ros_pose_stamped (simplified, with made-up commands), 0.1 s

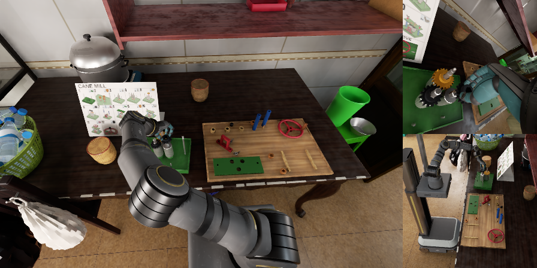R 484 282 937, 0 0 -100, 71 -70 0, 18, tips 13 24 104, 18 52 105, 3 57 105. Base. Camera 14 155 1543, 61 -4 -79, -7 -100 0
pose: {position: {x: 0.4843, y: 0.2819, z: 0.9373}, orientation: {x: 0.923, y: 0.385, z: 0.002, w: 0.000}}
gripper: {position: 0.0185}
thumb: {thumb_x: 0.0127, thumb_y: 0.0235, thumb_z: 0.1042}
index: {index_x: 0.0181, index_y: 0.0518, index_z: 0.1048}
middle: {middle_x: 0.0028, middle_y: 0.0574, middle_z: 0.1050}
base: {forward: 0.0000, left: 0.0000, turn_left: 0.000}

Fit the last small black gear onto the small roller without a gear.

pose: {position: {x: 0.4862, y: 0.2820, z: 0.9374}, orientation: {x: 0.935, y: 0.354, z: -0.006, w: 0.002}}
gripper: {position: 0.0038}
thumb: {thumb_x: 0.0139, thumb_y: 0.0423, thumb_z: 0.0982}
index: {index_x: 0.0168, index_y: 0.0417, index_z: 0.1006}
middle: {middle_x: 0.0034, middle_y: 0.0483, middle_z: 0.1019}
base: {forward: 0.0001, left: 0.0001, turn_left: 0.000}
